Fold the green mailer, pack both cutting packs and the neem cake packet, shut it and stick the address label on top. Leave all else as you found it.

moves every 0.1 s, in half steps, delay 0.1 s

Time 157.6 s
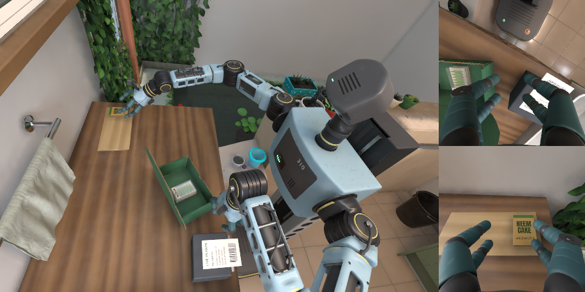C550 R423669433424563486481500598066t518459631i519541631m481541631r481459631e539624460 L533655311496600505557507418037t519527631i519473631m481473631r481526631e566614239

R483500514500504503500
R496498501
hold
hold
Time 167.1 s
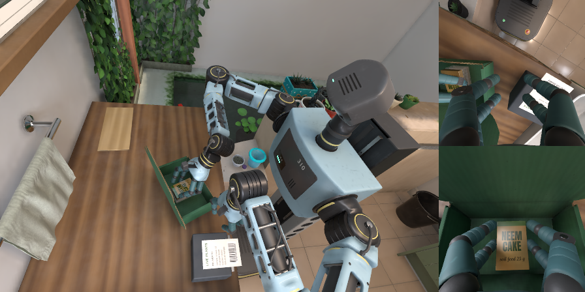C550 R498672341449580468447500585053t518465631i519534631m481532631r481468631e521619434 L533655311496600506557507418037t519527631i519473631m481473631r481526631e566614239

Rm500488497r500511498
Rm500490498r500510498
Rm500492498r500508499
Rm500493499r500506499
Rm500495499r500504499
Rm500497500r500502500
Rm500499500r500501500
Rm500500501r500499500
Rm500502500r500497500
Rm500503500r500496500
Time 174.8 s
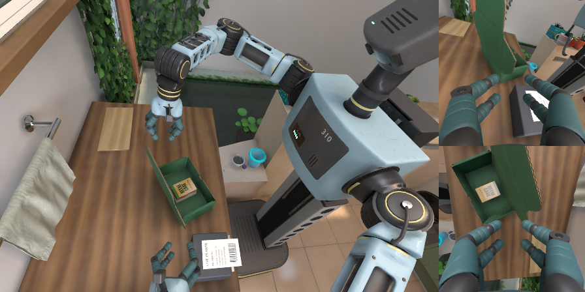C550 R479623359490599487403488478030t518477631i519523631m481523631r481477631e523577436 L500652283512537592595470500039t519527631i519473631m481473631r481527631e569609240

R497448368523456489500 L441534586536466471500e465568582
R515488373520458486500 L459530582529472475500e482560566
R527518392517464486500 L476520559520480484500
R529528415513472488500
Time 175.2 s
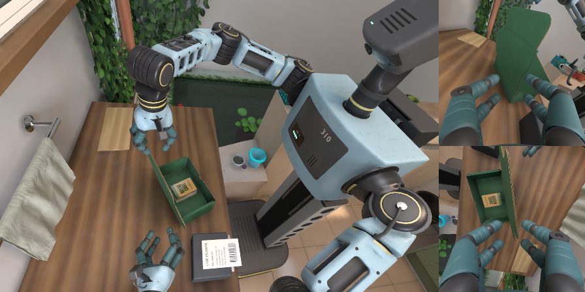C550 R478615339499600498411498455030t518477631i519523631m481523631r481477631e518571409 L489657295500518598589454508039t519528631i519472631m481473631r481527631e561619254

R523524445507482493500 L497504517504494496500
hold
hold
R503500500500498500500
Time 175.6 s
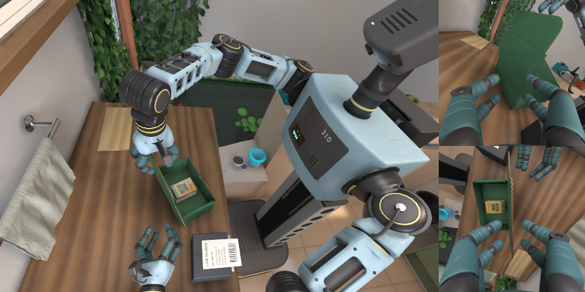C550 R481618330503600503416504446030t518477631i519523631m481523631r481477631e519573395 L488658297497515599587451510039t519528631i519472631m481473631r481527631e561622257

hold
hold
R503500503
hold
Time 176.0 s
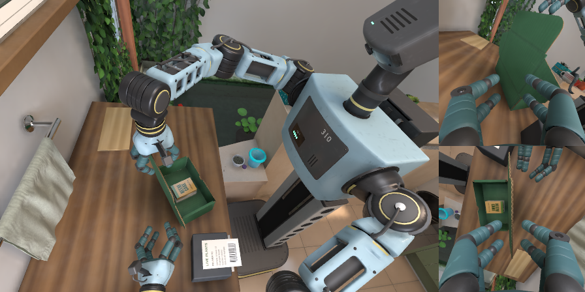C550 R481619330504600503416504446030t518477631i519523631m481523631r481477631e519573394 L488658297497515599587451510039t519528631i519472631m481473631r481527631e561622257

hold
L504496504
L505494506
hold
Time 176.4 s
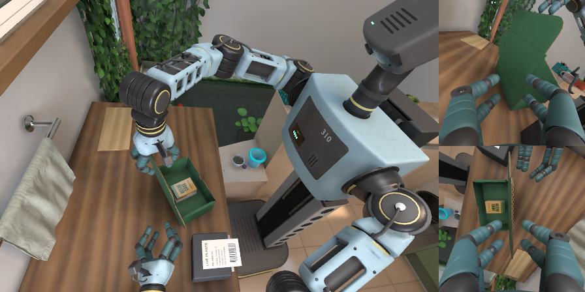C550 R481619330503600503416504446030t518477631i519523631m481523631r481477631e519573394 L488658298497515599587451510039t519528631i519472631m481473631r481527631e561622257

L504496504
hold
hold
R504524504t500501500i500499500
R505552506501500499500m500499500r500502500
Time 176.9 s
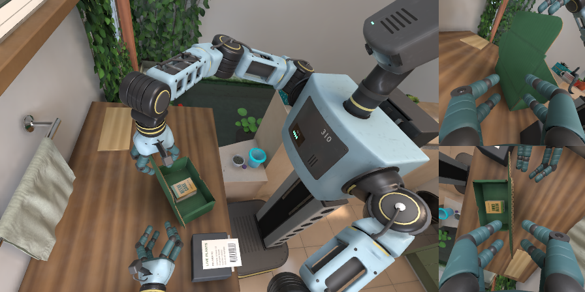C550 R481619330503600503416504446030t518477631i519523631m481523631r481477631e519573394 L488657298497515599587451510039t519528631i519472631m481473631r481527631e561622256

R507574507t500505499i500492498m500491498r500509498
R507582507502500496500t500504500i500496500m500495500r500504500e494536505
R507576507t500507498i500490497m500489497r500511497e496532507
R508570506t500516494i500477491m500477490r500523490e497526506
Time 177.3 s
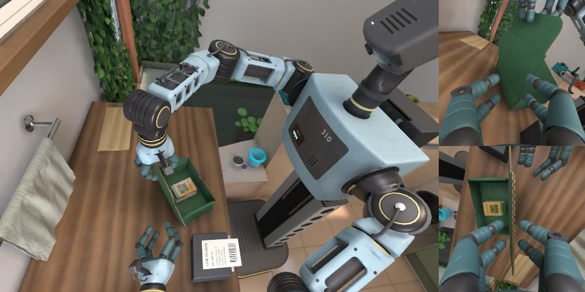C550 R482630331505600504416506446021t518481631i519518630m481518630r481483631e518577395 L488657298497515599587451510039t519528631i519472631m481473631r481527631e561622256

R510562507t500501500i500499500m500499500r500502500e497524508
R510554507t500509497i500486495m500486494r500514494e496528504
R508542506t500515493i500477486m500476486r500525485e497524503
Rt500520489i500472481m500471481r500529480e500512503
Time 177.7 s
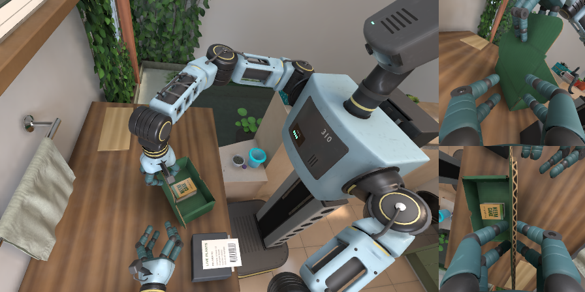C550 R483639331505600504416507446001t518490628i519508627m481507627r481492628e517581397 L488657298497515599587451510039t519528631i519472631m481473631r481527631e561622256

Rt500517489i500472479m500471479r500531477
Rt500520487i500469475m500468474r500535472
R503510506499502499500
R511506517499510499500t500519488
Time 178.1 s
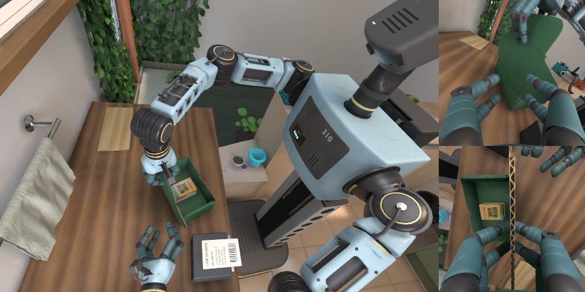C550 R483640331505600504416506446000t518493626i519506626m481505626r481493627e517582397 L489657298497515599587452510039t519528631i519472631m481473631r481527631e561622256

R520502530500522500500i500469476
R528500542500530500500
R533500549499536499500
R537500551499538499500
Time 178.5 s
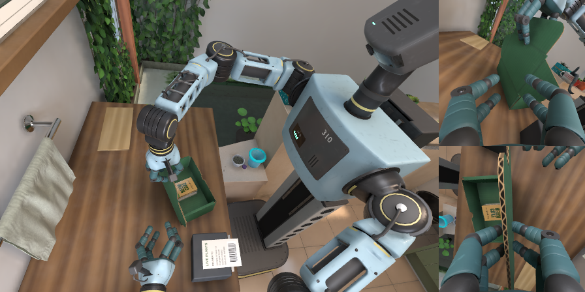C550 R486640335505600503411506456000t518492627i519505626m481506626r481494627e516581402 L488657298497515599587451510039t519528631i519472631m481473631r481527631e561622256

R540502551499538499500
R542504551499538499500
R541508549500538497500
R535510543500532497500
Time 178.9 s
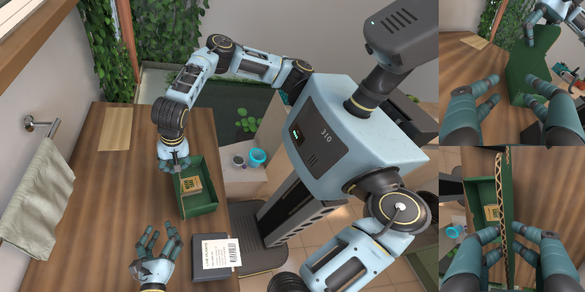C550 R492640343505600502403505475000t518492627i519505626m481506626r481494627e516581412 L488657298497515599587451510039t519528631i519472631m481473631r481527631e561622256

R529512533500524497500i500471478m500467474r500533473
R516512523500516497500
hold
hold
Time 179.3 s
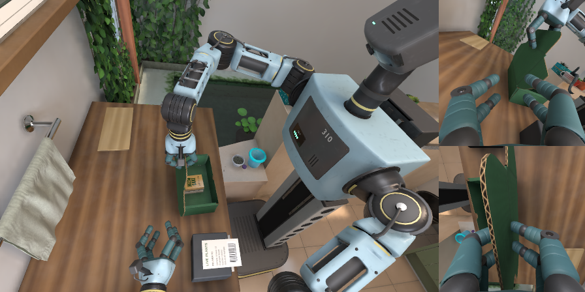C550 R496640347505600501401506487000t518492627i519504626m481506626r481494627e517581419 L489657298497515599587452510039t519528631i519472631m481473631r481527631e561622256

hold
hold
R487512504502502487500 L489498524500492500500t500501500i500499500m500498500r500502500
R474514502505502476500 L482498545500486500500t500503500i500497500m500497500r500503500e521522496
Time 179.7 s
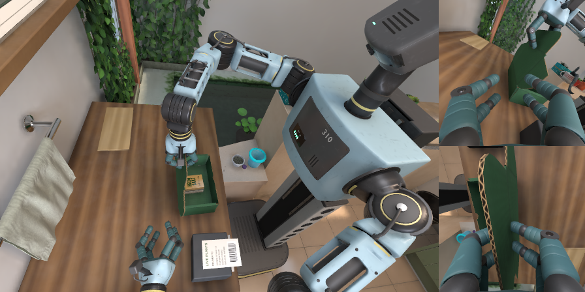C550 R496640347506600501401506487000t518492627i519504625m481506626r481494627e517581419 L488657298497515599587452510039t519528631i519472631m481473631r481527631e561622256

R463514499507502466500 L485498566500486500500e527528494
R462516497507502463500t500522487i500471477 L498498574500490500500t500503500i500497500m500497500r500503500e531528492
R473516501505502470500 L525496564
L549494555499496501500
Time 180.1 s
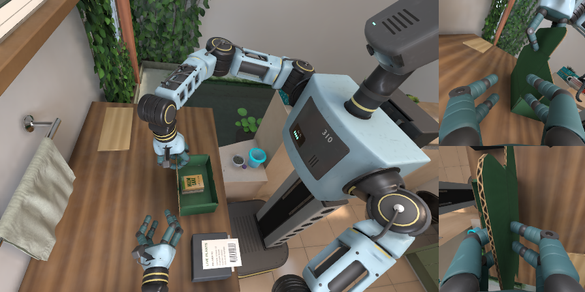C550 R491640346522597505403523488000t518491627i519503625m481506626r481494627e516583412 L487657307490515598586452516045t519531631i519470631m481470631r481530630e564626255

L562492554498498510500
L559488563497500520500r500501501
L543486572495500532500
L525486573492502541500r500502501
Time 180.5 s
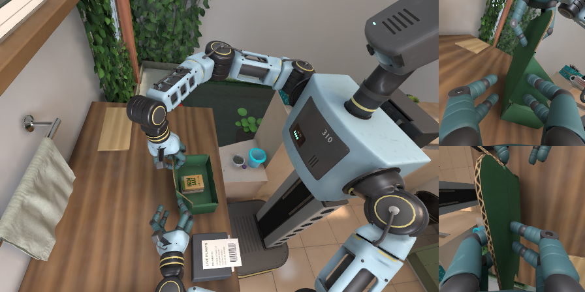C550 R490640346527596506405528489000t518491627i519503625m481506626r481494627e516584408 L495656315488516598589457518045t519530631i519469631m481469631r481528630e574629250

L508488570492502544500t500492499i500516497m500516497r500484497
L500490558492500541500t500483496i500529491m500529491r500470490
L497494541493500531500t500473490i500541481m500541481r500459480
L498498527495500521500t500484494i500524489m500524490r500476489
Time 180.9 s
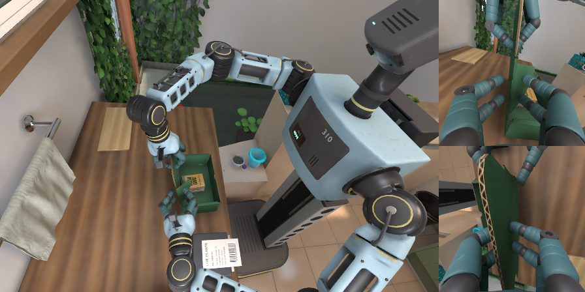C550 R490640346527596506405528489000t518491627i519503625m481506626r481494627e516584408 L497654325485516598596478518017t519519628i519486627m481486627r481512627e577632250

L498500516497500514500t499507504i500486506m500487506r500514506
L501500510498500510500t499509506i500491507m500491507r500507505
L500500508t500498501i500507499m500507499r500491498
L497502503498500504500t500481492i500527486m500527486r500472485
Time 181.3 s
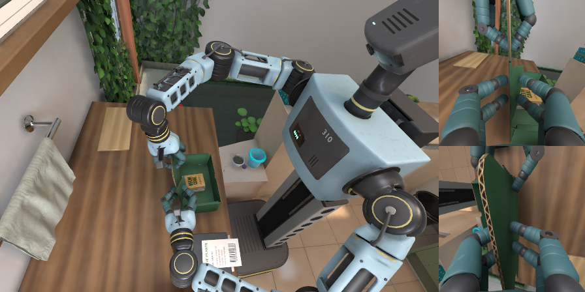C550 R490640346527596506405528489000t518491627i519503625m481506626r481494627e516584408 L497654327484517597597487519017t518518630i519485629m481485629r481515629e577633250

R501512501 L497504497t500478489i500531481m500531481r500468481
L497504494t500483491i500528480m500527481r500470480
Lt500486492i500527481m500526482
Lt500487493i500526482m500524483r500472481
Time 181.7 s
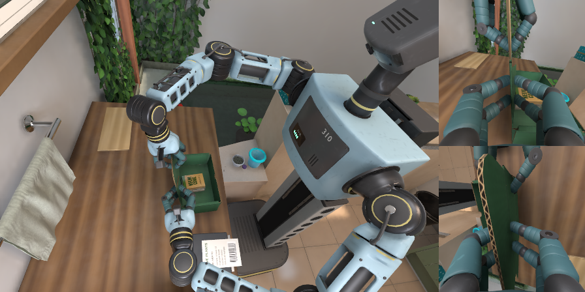C550 R490640346527596506405528489000t518491627i519503625m481506626r481494627e516584408 L496654328484517597598488519000t519509626i519493627m481494627r481509628e577633251

Lt500489495i500524485m500522486r500475484
Lt500486493i500527481m500526482r500471480
Lt500483490i500531476m500530477r500466474
Lt500482489i500532475m500531476r500466473
Lr500465473
Lt500482489m500531475
hold
Li500532474
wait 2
R506506503500504500500 L502498493500504500500
R508500503500508500500 L502494493500508500500
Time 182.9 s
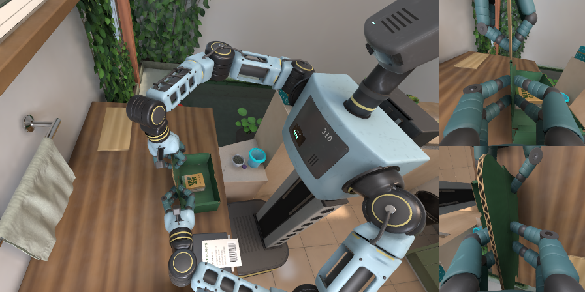C550 R490640346527596506405528489000t518491627i519503625m481506626r481494627e516584407 L496654328484517597598488519000t519509626i519493627m481494627r481509628e577633251

R511498503500512500500 L500492492500510500500
R511498503500514500500 L500492492500512500500
R513498505500516500500 L502492493500512500500
R514500506500514500500 L503494494500512500500
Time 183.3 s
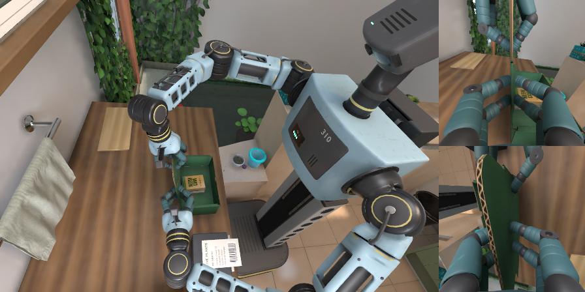C550 R491640346528596504404528494000t518491627i519503625m481506626r481494627e516584409 L496654327489517598598488513000t519509626i519493627m481494627r481508628e575632252

R513500505500512500500 L503496497500510500500
R510502505500510500500 L502496496500508500500t500486493i500525483m500525483r500472481
Re500498503 L503496494t500495498i500509495m500509495r500490495
Rt500520488i500474480m500470477r500531476 L506492489t500501500i500499500m500499500r500501500
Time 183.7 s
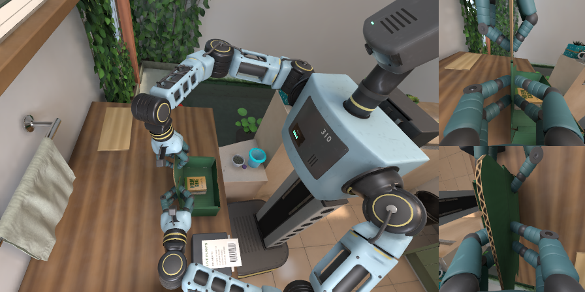C550 R492640346528596503404528499000t518491627i519503625m481506626r481494627e516584411 L496654327495517598599488508000t519509627i519493627m481493627r481509628e573631253

Rt500515492i500480487m500476485r500525484 L509486475497502500500t500503500i500497500m500497500r500503500
Rt500510496i500488493m500484492r500517491 L511482462494502500500t500504500i500496500m500497500r500504500e506478472
Rt500504499i500496498m500494498r500506498 L511484465e505480476
Rt500499500i500501500m500501500r500499500 L508490479494500500500
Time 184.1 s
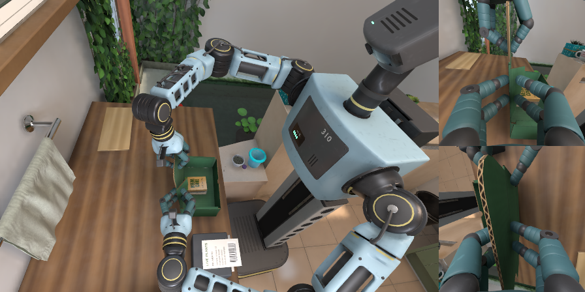C550 R492640346528596502404528500000t518490628i519504626m481506627r481493627e516583411 L497652323495519598599488507009t519513627i519488628m481488628r481512628e573630251

Rt500497500i500503500m500503500r500497500 L504496493497500500500m500500499
Rt500496500i500504500m500504500r500496500 Li500502499
Rt500492501i500512503m500510502r500490501
Rt500491502i500513504m500511503r500489502
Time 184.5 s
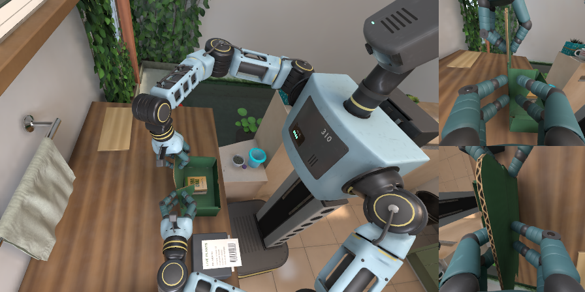C550 R492640346528596502404528501004t518487628i519507626m481510627r481489628e516584411 L498651321495521598599488507012t519514627i519486628m481489627r481513628e574628249

Ri500512504m500510503r500491502 Li500503498
Rt500496502i500509503m500507502r500493502 L503498497t500503501i500499500m500496502r500504501
R503494503t500498501m500505501 L503490480494500500500t500507502i500495501m500493503r500506502
R503488503i500504501m500503501 L504480458487502498500t500510503i500492502m500491503r500508502
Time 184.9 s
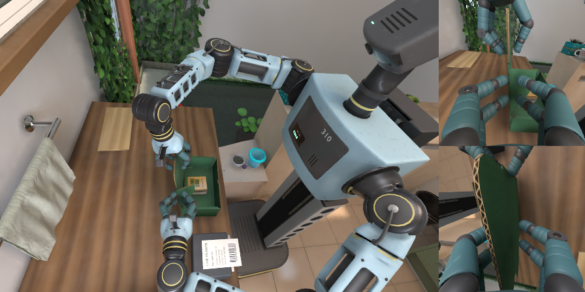C550 R492640346528596502404528501025t518478631i519520630m481520630r481479630e516584412 L498651321496521598599488507013t519516628i519487628m481487628r481514628e574628249

R503470500 L503472442482502498500t500507503i500492503m500492502r500506502
R503450500t501498500i500502500m500502500r500498500 L502468435477504499500t500502502r500505502
R503434500 L499464441472504499500m500497501r500503501
R503426500m500501500 L493456455466504502500i500498501m500498501
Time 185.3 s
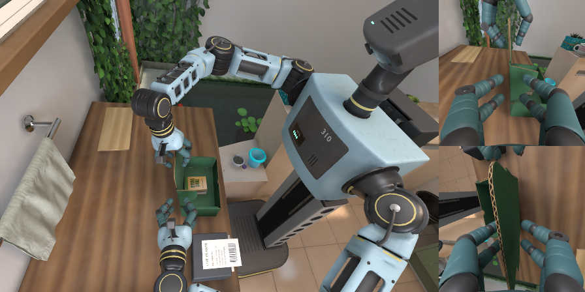C550 R492635346528596502404528501029t518477631i519523631m481523631r481477631e516582412 L498647312497530595599488507028t519523631i519479630m481479630r481521631e575624245

R503424503e506464495 L489436486453504503500
R501424504499500499500i500501500m500501500r500499500 L487412518442504505500
R497428514490502498500 L489388549431504505500
R491438531480506497500t500499500i500502500m500502500r500499500 L494374572425502505500
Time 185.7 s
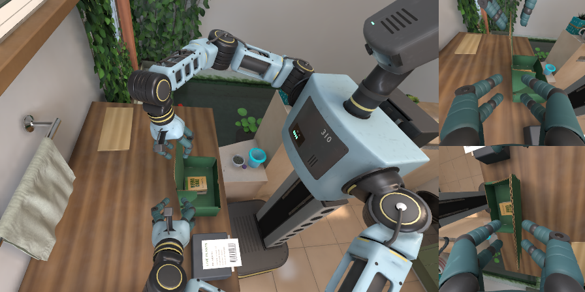C550 R492624346528596502404528501031t519476631i519524631m481524631r481476631e517577411 L496638309499553585599491507029t519522631i519478631m481477631r481523631e571615241

R474456566465510495500 L497378588422502502500e407380547
R459478602451516491500t500498500i500502500r500498500 L501390598421500500500e400380575
R445506629440520488500 L498416603421500498500e396380606
R441530638432522487500m500501500 L495442609422500496500
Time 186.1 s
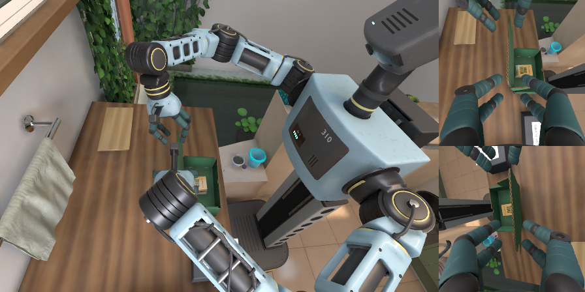C550 R488617356530594482405531501035t519475631i519525631m481525631r481475631e518576423 L495620322499583556600496508029t519522631i519478631m481477631r481523631e558598247

R444554630430522487500i500501500 L488474610427500492500
R451572615430524487500t500499500i500501500m500502500r500499500 L484498606431500491500
R463586598431526485500 L480510596438500493500
R473596583431526485500t500499500i500501500r500499500 L483512582451502494500
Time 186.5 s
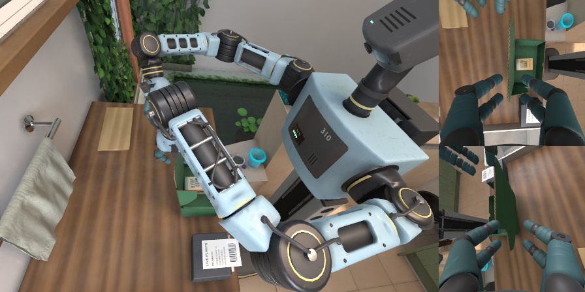C550 R479625375533576444408538498036t519474631i519526631m481526631r481474631e526588444 L493617338504598519599495509029t519522631i519478631m481477631r481523631e544583270

R485606569431526485500i500501500 L490508556468502498500
R494612558432528487500
R500612550435528487500
R503608547440526488500
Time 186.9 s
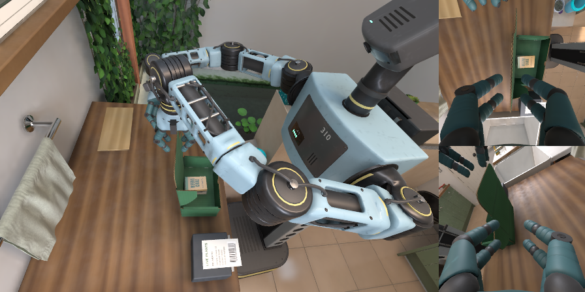C550 R476641386528547416411545495038t519473631i519527631m481527631r481473631e533601452 L491618347505600501599494510029t519522631i519478631m481477631r481523631e541577291

R501596545447522490500e515594469
R500582544456518492500e507588455
R502556531472512494500e501564460
hold
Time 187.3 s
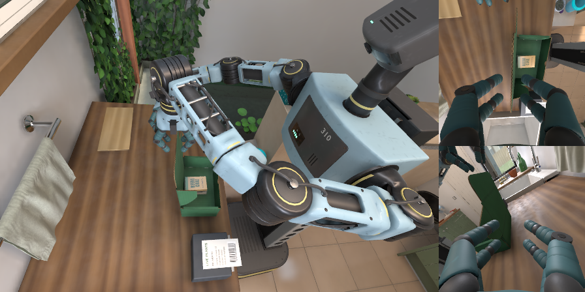C550 R476655393519520404413548492038t519473631i519527631m481527631r481473631e537614450 L491618347505600501599495509029t519522631i519478631m481477631r481523631e540577292

R504510504
hold
R504498499
hold
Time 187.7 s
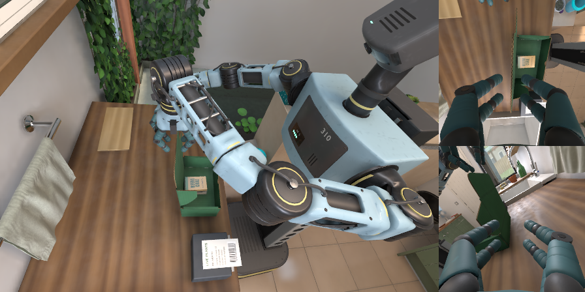C550 R476658394518515403413549492038t519473631i519527631m481527631r481473631e537619447 L491618347505600501599495509029t519522631i519478631m481477631r481523631e540578292

hold
hold
L504498496
R503496497 L504500493
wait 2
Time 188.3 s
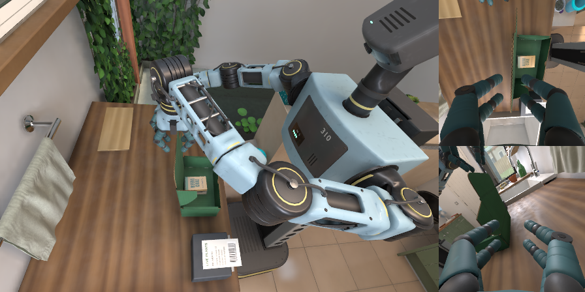C550 R476658394518516403413549492038t519473631i519527631m481527631r481473631e537619447 L491618347505600501599495509029t519522631i519478631m481477631r481523631e540578292

hold
L503504497
L506526497500502500500
L507552499i500501500m500501500r500499500
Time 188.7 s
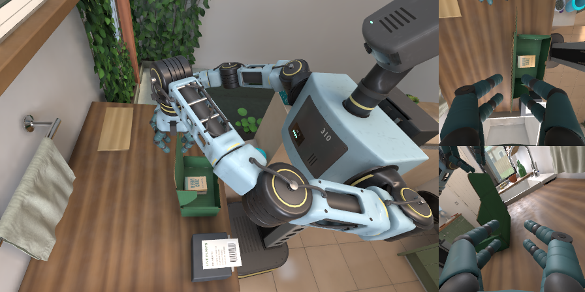C550 R476657394518516403413549492038t519473631i519527631m481527631r481473631e537618447 L491619346505600501599495509029t519522631i519478631m481477631r481523631e540578291

L510572499499504499500t500495499i500507498m500507498r500493498e496530496
L511580500500504497500t500496500i500504500m500504500r500496500
L511576500t500490497i500515495m500515495r500486495
R504496499 L511568500t500497501i500502501m500502501r500498501
